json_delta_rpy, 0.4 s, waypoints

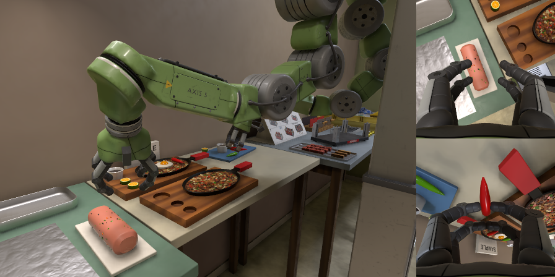R 433 13 82, 27 25 -93, -70 72 -1, 11, tips 18 -13 131, 18 14 130, -18 7 127, -18 -7 127. L 284 553 150, 45 -21 -86, -43 -90 0, 49, tips 18 33 147, 18 -33 147, -18 -33 147, -18 33 146. Base. Camera -191 801 365, 67 -70 -23, -72 -69 1

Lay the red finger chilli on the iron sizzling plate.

{"right": {"position": {"x": -29.6, "y": 78.0, "z": 1.9}, "rotation": {"roll": 0.6, "pitch": 0.3, "yaw": -30.0}, "grip": 0.00, "thumb": {"thumb_x": 0.0, "thumb_y": 5.1, "thumb_z": -3.0}, "index": {"index_x": 0.0, "index_y": -8.9, "index_z": -4.1}, "middle": {"middle_x": 0.0, "middle_y": -1.4, "middle_z": -0.6}, "ring": {"ring_x": 0.0, "ring_y": 1.4, "ring_z": -0.6}}, "left": {"position": {"x": 0.1, "y": 0.0, "z": -0.1}, "thumb": {"thumb_x": 0.0, "thumb_y": -0.4, "thumb_z": -0.1}, "index": {"index_x": 0.0, "index_y": -0.1, "index_z": -0.1}, "middle": {"middle_x": 0.0, "middle_y": 0.3, "middle_z": -0.1}, "ring": {"ring_x": 0.0, "ring_y": 0.4, "ring_z": 0.8}}, "base": {"forward": 0.2, "left": -0.2, "turn_left": 0.0}}
